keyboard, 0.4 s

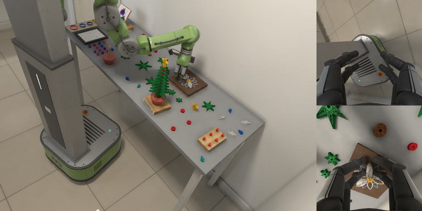R 232 805 1000, 0 100 0, 33 0 94, 14, tips 18 -15 146, 18 15 145, -18 16 146, -18 -15 146. L -589 1108 1096, 1 91 -42, -27 41 87, 50, tips 18 33 147, 18 -33 147, -18 -33 147, -18 33 147. Base. Camera 1630, 10 73 68, 99 -13 0

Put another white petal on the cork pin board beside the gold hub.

R> d3 f8 s1
